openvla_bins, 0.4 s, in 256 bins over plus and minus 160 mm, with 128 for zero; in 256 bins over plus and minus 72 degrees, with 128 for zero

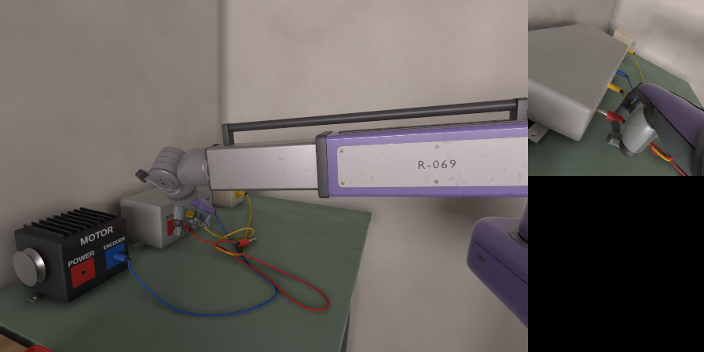R -195 142 754, -25 92 32, 44 -18 88, 0, tips 16 35 104, 19 59 104, 7 33 70, -8 29 64, -17 31 57. Base. Camera 348, 3 -97 -22

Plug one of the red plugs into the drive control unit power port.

117 127 131 129 136 130 1 128 128 127 128 128 128 129 127 127 128 128 128 128 128 128 128 128 128
